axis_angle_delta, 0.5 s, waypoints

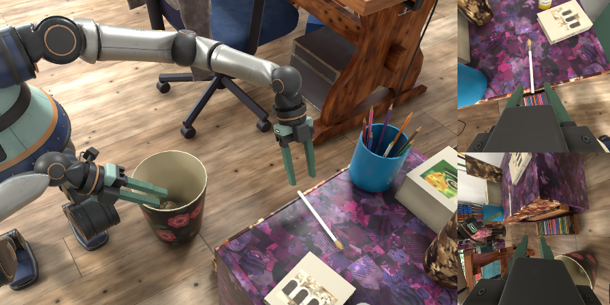R 369 271 90, 34 72 -60, -19 -57 -80, 24. L 500 582 79, 49 -8 -87, -14 -99 1, 44. Camera 899 98 845, -55 38 -75, 57 82 0

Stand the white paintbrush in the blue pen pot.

right position: 0.0 0.0 -0.1
left position: 1.6 0.5 -5.0; gripper: 2.6
